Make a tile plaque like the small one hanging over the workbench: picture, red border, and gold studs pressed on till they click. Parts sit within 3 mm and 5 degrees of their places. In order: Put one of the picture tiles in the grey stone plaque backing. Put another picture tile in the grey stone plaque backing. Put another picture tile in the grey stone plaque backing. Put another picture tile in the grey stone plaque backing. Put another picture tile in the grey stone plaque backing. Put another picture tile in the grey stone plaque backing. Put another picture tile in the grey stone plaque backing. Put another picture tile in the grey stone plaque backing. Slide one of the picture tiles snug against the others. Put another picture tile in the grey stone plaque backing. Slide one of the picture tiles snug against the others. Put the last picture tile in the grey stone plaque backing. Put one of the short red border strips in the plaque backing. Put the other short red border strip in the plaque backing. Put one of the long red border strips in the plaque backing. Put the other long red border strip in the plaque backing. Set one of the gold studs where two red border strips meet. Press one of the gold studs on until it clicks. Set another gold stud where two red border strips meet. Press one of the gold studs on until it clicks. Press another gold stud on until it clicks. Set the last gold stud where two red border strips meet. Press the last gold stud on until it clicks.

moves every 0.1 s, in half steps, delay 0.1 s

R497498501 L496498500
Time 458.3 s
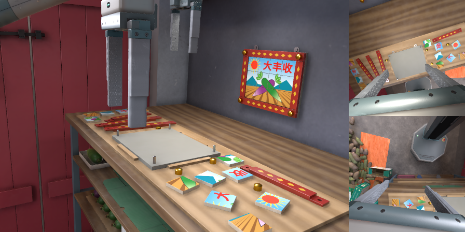C514 R482531366500600500461500592128e478475282 L507509492500600500540500408128e425455509

L497506501
L497518501
L497544501
L495572502
L495600502e504546526
L497622501e506556526
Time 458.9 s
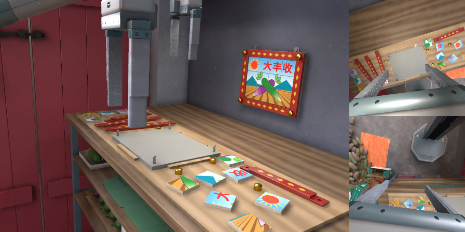C514 R482531366500600500461500592128e478476282 L507519492500600500540500408128e425461513

L497624501e510558524
L496618500e510562522
L496592500e510548513
L496564500
L497534501
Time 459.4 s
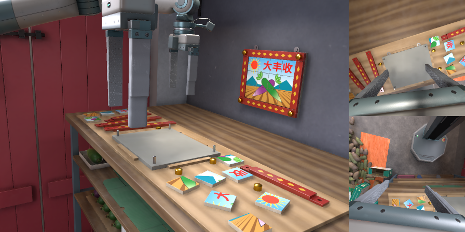C514 R482531366500600500461500592128e478476282 L507544492499600500539500408128e426471517

hold
hold
hold
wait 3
L495496502
hold
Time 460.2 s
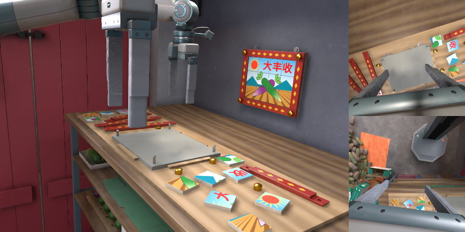C514 R482531366500600500461500592128e478476282 L507547492500600500539500408128e426472518

hold
L496498500
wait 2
B501500501
B509501505
B521503512
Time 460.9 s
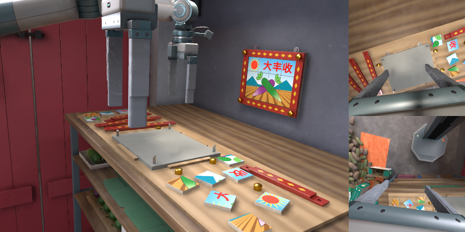C514 R482531366500600500460500592128e478476282 L507547492500600500540500408128e426472518

B532505518
B536506520
L500502504 B534506518
B524504513
B510502506
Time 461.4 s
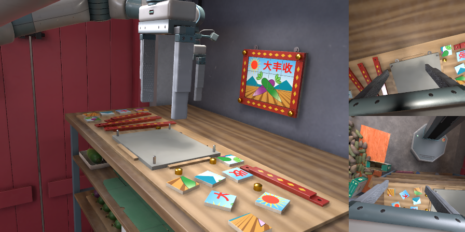C514 R499531385499600500455500589128e501476301 L515548512499600500546500411128e432472533

hold
hold
hold
hold
hold
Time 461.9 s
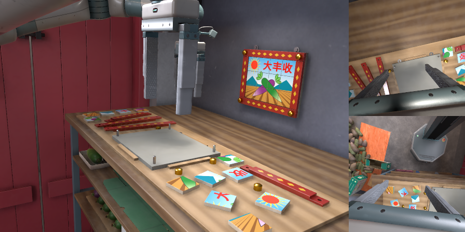C514 R497530385500600500454500589128e500476301 L513546512500600500546500411128e431472533

hold
hold
hold
hold
hold
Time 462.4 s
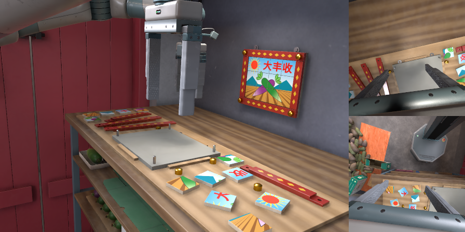C514 R498531385500600500454500589128e501476302 L514547513500600500546500411128e432472533

hold
R504504510500506500500 L491502511500494500500
R512510523500514500500 L482504527500486500500
R527524548500528500500 L468512556500474500500
R541538572500540500460 L453520580500462500460
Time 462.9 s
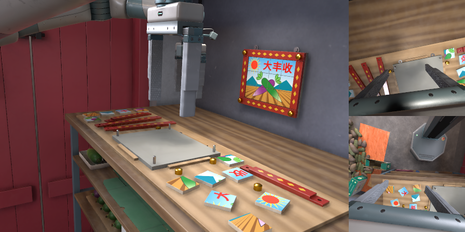C514 R500532388499600500459500591128e503476305 L513547515500600500550500414128e429473536

R556552593500552500460e542504590 L440528607500450500460e440512555
R566560606500562500460e543506603 L431532623500442500460e431512560
R572562613501566498476 L428532630500436500473e426514558
R573564616501568498500 L426532629500436500500e430518553
R573566616502568496500 L426534629500436500500e434524548
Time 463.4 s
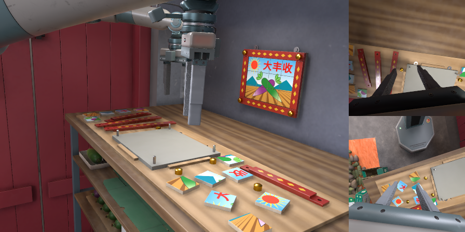C514 R512543407498600499496500600064e511477322 L501553537500600500578500437068e417474547

R573566616502568496500 L426532629500436500500e436524543
R573564614502568496500 L426534629500436500500e441526538
R573566614501568498500 L426532629502436501500e447526532
R575568614501568498500 L426532629502436501500e452528527
R573572614501566498500 L426532627502436501500e458532523
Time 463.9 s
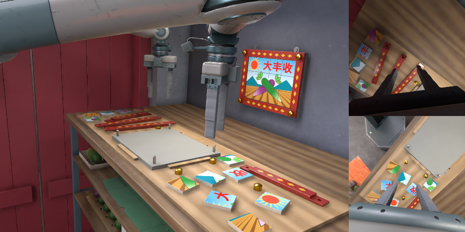C514 R531559435499600499551501586064e518484355 L484562570500600500599500488068e399480558

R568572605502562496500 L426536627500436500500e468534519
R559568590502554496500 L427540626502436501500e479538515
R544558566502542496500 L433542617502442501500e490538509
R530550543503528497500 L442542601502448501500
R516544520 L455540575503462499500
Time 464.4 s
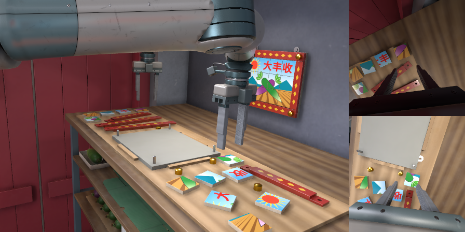C514 R544575456499600499582502557064e516494377 L468572599499600499593501536068e393488562

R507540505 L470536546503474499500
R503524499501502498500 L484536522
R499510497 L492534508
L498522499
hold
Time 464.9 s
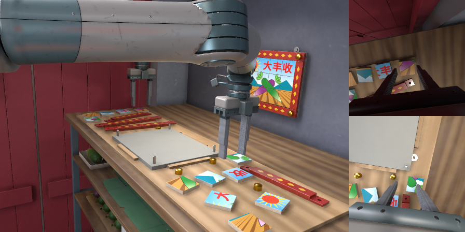C514 R546581457500600500584500554064e516497379 L463580607500600500587500550068e392493563

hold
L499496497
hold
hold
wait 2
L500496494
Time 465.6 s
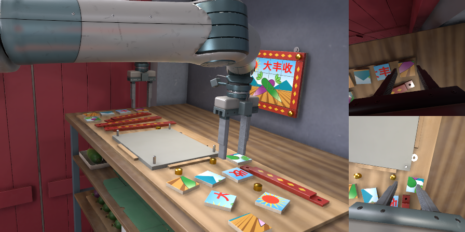C514 R546582457500600500584500554064e516497379 L463581608500600500587500549068e393494563

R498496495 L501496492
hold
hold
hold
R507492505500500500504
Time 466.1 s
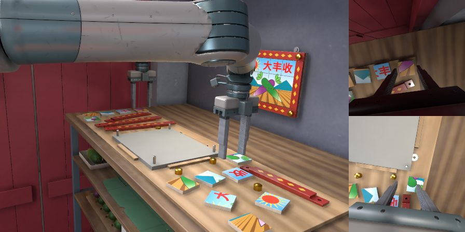C514 R546581457500600500584500554064e516497378 L464581607500600500587500549068e393494563

R513488510
R519490517
R520496515
R520504515
R521508513
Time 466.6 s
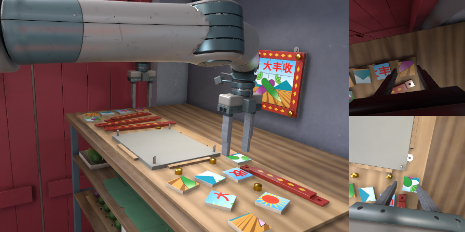C514 R550580460499600500584501554068e515498384 L464581607500600500587500549068e393494563

R514506508
hold
hold
hold
R499508497500502500500
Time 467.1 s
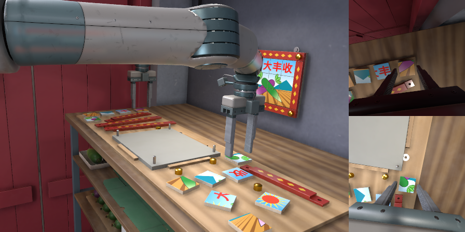C514 R552581462500600500584500554068e515499386 L464581607500600500587500549068e393494563

R501518498500504500500
R501522498
R499520497
hold
R497504497503500499482
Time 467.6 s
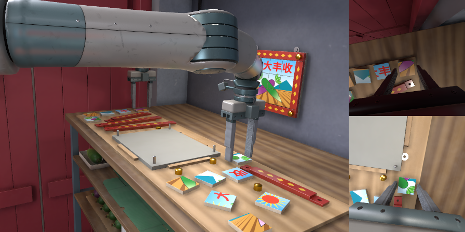C514 R552586462500600499585501552068e514501387 L464581607500600500587500549068e393494563

R499498497
hold
R499498497500500500500
hold
R499498497500500500490
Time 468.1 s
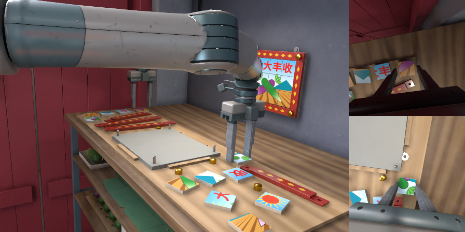C514 R552586462500600500585500552057e515501386 L464581607500600500587500549068e393494563

R499494497
R499480497
R496462498500498500500
R488442503500490500500
R472432510500480500500
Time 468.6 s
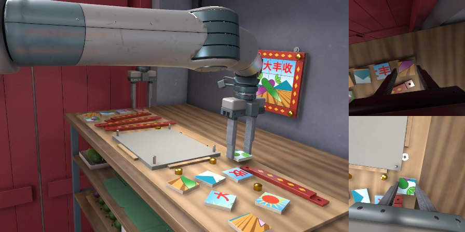C514 R552582462500600500585500553057e515500386 L464581607500600500587500549068e393494563

R443442522500460500500 L497496497
R415462536500440500500
R388484548500420500500
R374494555500408500500
R364498560499402502500
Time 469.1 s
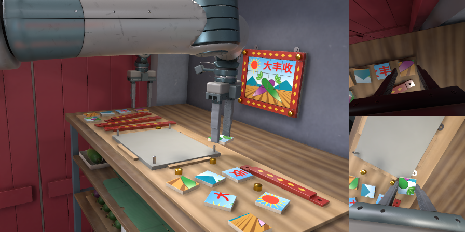C514 R536573470501600500556499583057e514493387 L464581607500600500587500549068e392493563

R361498561499400502500
R361500561499400502500e475502565
R365504558500402500500e472502566
R375508554502410501500e471504564
R389512546501420503500e471516564
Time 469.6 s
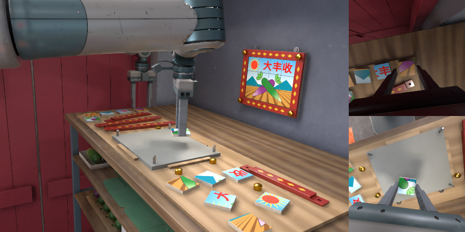C514 R503574485501600500476500597057e509492401 L464581607500600500587500549068e392494563

R418510535499440502500
R445508522500460500500
R472504510502480501500
R488500502502492501500
hold
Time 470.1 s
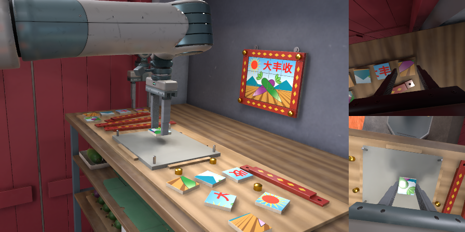C514 R491576491500600500448500585057e505494407 L464581607500600500587500549068e393493563

hold
hold
R499514497 L498508499
R499528497 L497518501
R499536497 L497522501
R499528497 L498516499
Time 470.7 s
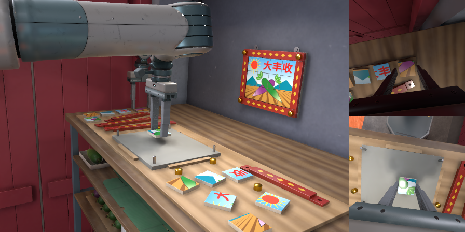C514 R491579491500600500448500585057e505497408 L463583607500600500587500549068e393495563

R499518497 L497508497
R499510497 L498502495500502500482
hold
hold
hold
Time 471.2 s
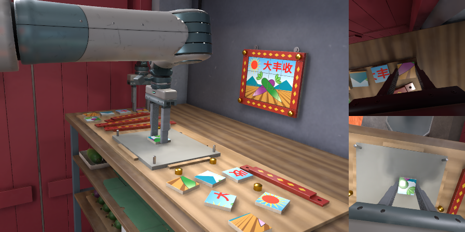C514 R491583491500600500448500585057e505499408 L463586607500600500587500549057e393496563

R499500497500500500511
hold
L499496497500500500490
hold
L499494497
L499480497
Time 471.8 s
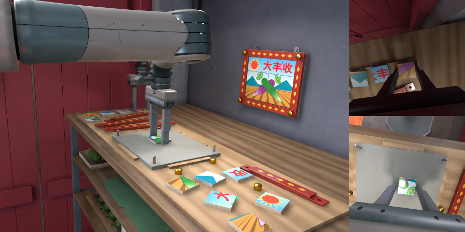C514 R491583491500600500448500585068e505499408 L463586607500600500587501549057e393496563

R499494497 L500460496
R499482497 L501440483500504500500e497466497
R500468494500502500500 L501430466500510500500
R505452483500508500500 L506442435500522500500
R516444468500516500500 L508462404500532500500
